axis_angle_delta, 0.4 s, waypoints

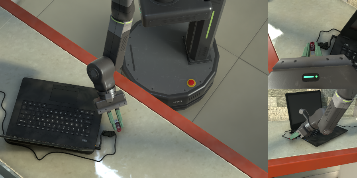R 333 577 40, -15 73 -67, 98 22 2, 16. Camera 322 1087 1543, -4 -39 -92, -99 14 -2

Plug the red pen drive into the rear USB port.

position: 0.3 -1.0 0.0; rotation: -0.04 -0.01 1.00 17.2; gripper: 0.0
